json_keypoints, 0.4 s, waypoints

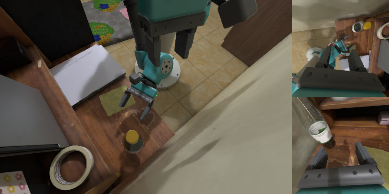R 842 24 830, 89 -22 -40, -24 -97 -2, 78. L 790 88 1086, 23 19 -95, 63 -77 0, 50. Camera 987 93 1280, -42 -8 -90, -30 95 6
{"right": {"points": [734.8, 50.3, 878.4, 853.6, 72.1, 831.1, 829.8, -23.4, 829.6]}, "left": {"points": [762.3, 64.9, 1200.2, 812.1, 60.3, 1085.5, 767.4, 114.8, 1085.6]}}

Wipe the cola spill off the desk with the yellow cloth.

{"right": {"points": [689.7, -6.7, 896.5, 793.7, 4.6, 823.4, 766.0, -77.5, 822.7]}, "left": {"points": [761.8, 64.3, 1199.7, 811.7, 59.7, 1085.2, 767.1, 114.2, 1085.2]}}
